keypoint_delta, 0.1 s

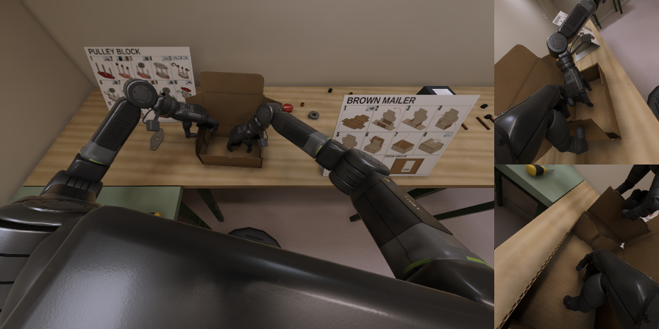R -31 577 410, 0 100 1, -100 0 7, 38, tips 15 11 124, 15 84 125, 7 43 74, -10 40 66, -22 39 60. L -154 459 394, 10 99 2, -96 10 -26, 29, tips 16 -16 107, 16 -77 108, 6 -43 74, -9 -40 66, -21 -39 59. Base. Head 14 59. Camera 594, 0 86 51, 100 0 0

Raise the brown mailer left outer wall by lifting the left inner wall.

R505519498509501498493501499t502494501i500505500m500500500r500500500l500500499 L500501501496500499505499501t503504508i499493510m500499500r500500499l500500500 B500500500 E500500
